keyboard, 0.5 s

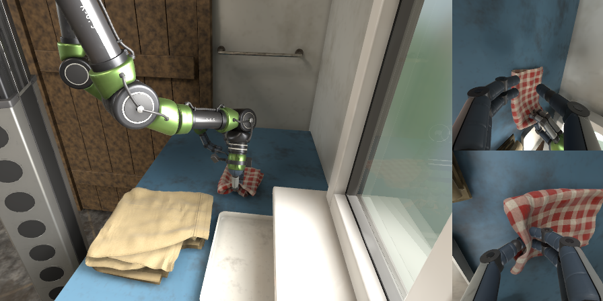R 45 555 760, 4 97 23, 17 -23 96, 0, tips 0 -4 144, 12 11 145, -12 11 146. L -8 505 959, 67 72 -18, 69 -70 -19, 27, tips 0 23 146, 12 -21 147, -12 -21 147. Base. Camera 597, 1 48 88, 100 -2 0

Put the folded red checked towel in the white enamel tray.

R> d5 r5 s8 i3 q2
